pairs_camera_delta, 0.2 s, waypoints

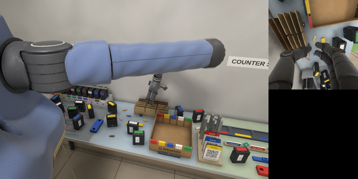R 125 86 1278, -16 84 52, -48 40 -78, 9, tips 0 -17 177, 15 15 178, -15 15 178. Base. Camera 923, -1 -86 -51

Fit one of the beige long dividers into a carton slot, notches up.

position x=+0 y=-4 z=+11 rotation rx=+0.1 ry=-1.9 rz=-4.1 grip=+1 thumb thumb_x=+0 thumb_y=+0 thumb_z=+0 index index_x=+0 index_y=+1 index_z=+0 middle middle_x=+0 middle_y=+1 middle_z=+0 | base forward=+0 left=+0 turn_left=+0.0
